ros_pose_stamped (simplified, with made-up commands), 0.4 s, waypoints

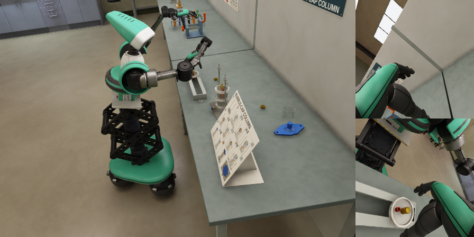R 487 110 915, 5 16 -98, -93 38 1, 96, tips 14 -10 123, 24 103 125, 6 103 125, -10 40 66, -21 39 60. L 550 410 1146, 48 25 -84, -86 -7 -51, 96, tips 15 12 123, 21 -106 124, 4 -106 125, -13 -107 122, -28 -104 102. Base. Camera 150 -1623 1740, 8 81 -58, 98 -18 -11
right_pose: {position: {x: 0.4867, y: 0.1098, z: 0.9147}, orientation: {x: -0.555, y: 0.827, z: 0.054, w: 0.068}}
right_gripper: {position: 0.0960}
right_thumb: {thumb_x: 0.0145, thumb_y: -0.0098, thumb_z: 0.1234}
right_index: {index_x: 0.0241, index_y: 0.1029, index_z: 0.1249}
right_middle: {middle_x: 0.0061, middle_y: 0.1031, middle_z: 0.1253}
right_ring: {ring_x: -0.0099, ring_y: 0.0404, ring_z: 0.0659}
right_little: {little_x: -0.0211, little_y: 0.0387, little_z: 0.0600}
left_pose: {position: {x: 0.5502, y: 0.4101, z: 1.1459}, orientation: {x: -0.724, y: 0.629, z: -0.106, w: 0.262}}
left_gripper: {position: 0.0960}
left_thumb: {thumb_x: 0.0151, thumb_y: 0.0120, thumb_z: 0.1231}
left_index: {index_x: 0.0211, index_y: -0.1057, index_z: 0.1242}
left_middle: {middle_x: 0.0040, middle_y: -0.1062, middle_z: 0.1253}
left_ring: {ring_x: -0.0126, ring_y: -0.1069, ring_z: 0.1215}
left_little: {little_x: -0.0281, little_y: -0.1044, little_z: 0.1022}
base: {forward: 0.0000, left: 0.0000, turn_left: 0.000}

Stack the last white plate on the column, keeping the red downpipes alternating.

right_pose: {position: {x: 0.4829, y: 0.1202, z: 0.9110}, orientation: {x: -0.577, y: 0.813, z: 0.051, w: 0.069}}
right_thumb: {thumb_x: 0.0145, thumb_y: -0.0099, thumb_z: 0.1234}
right_index: {index_x: 0.0240, index_y: 0.1029, index_z: 0.1249}
right_middle: {middle_x: 0.0060, middle_y: 0.1033, middle_z: 0.1253}
right_ring: {ring_x: -0.0099, ring_y: 0.0404, ring_z: 0.0656}
right_little: {little_x: -0.0209, little_y: 0.0386, little_z: 0.0601}
left_pose: {position: {x: 0.5501, y: 0.4097, z: 1.1462}, orientation: {x: -0.724, y: 0.629, z: -0.107, w: 0.262}}
base: {forward: -0.0002, left: 0.0001, turn_left: 0.000}
